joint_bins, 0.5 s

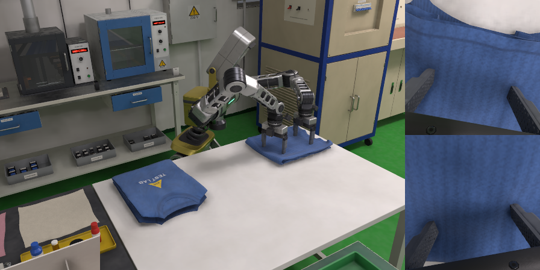R joints 139 17 -138 116 -50 51 171, 365 -92 20, 0 0 -100, 95 -30 0, 100. L joints 100 21 -95 87 -81 89 -60, 469 58 24, 0 0 -100, 82 -57 0, 100. Torso joints 236. Base. Camera 779 -1644 854, -41 80 -43, 90 44 -3

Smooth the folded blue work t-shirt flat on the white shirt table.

128 128 128 128 128 129 128 233 127 128 127 129 127 127 128 233 128 128 128 128
